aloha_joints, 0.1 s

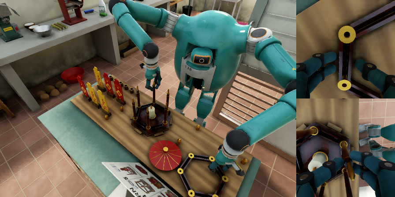R joints 118 64 -107 121 -70 67 79, 363 -158 184, -10 0 -99, -98 16 10, 9, tips 0 -12 145, 12 14 147, -12 13 147. L joints 81 56 -83 74 -89 71 -4, 544 283 37, -1 0 -100, 77 -63 -1, 31, tips 0 25 145, 12 -23 147, -12 -24 147. Torso joints 475. Base. Camera 960 189 776, -60 -39 -70, -52 85 -2
[1.406, 0.977, -1.449, 1.298, -1.549, 1.247, -0.071, 0.25, 0.000, 0.025, 0.145, 0.012, -0.023, 0.147, -0.012, -0.024, 0.147, 2.053, 1.121, -1.860, 2.104, -1.221, 1.163, 1.386, 0.07, 0.000, -0.012, 0.145, 0.012, 0.014, 0.147, -0.012, 0.013, 0.147, 0.475, 0.000, 0.000, 0.000]

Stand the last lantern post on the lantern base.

[1.393, 0.966, -1.453, 1.286, -1.556, 1.232, -0.074, 0.18, 0.000, 0.020, 0.145, 0.012, -0.018, 0.147, -0.012, -0.019, 0.147, 2.111, 1.151, -1.826, 2.093, -1.144, 1.231, 1.356, 0.16, 0.000, -0.020, 0.145, 0.012, 0.020, 0.147, -0.012, 0.020, 0.147, 0.475, 0.000, 0.000, 0.000]
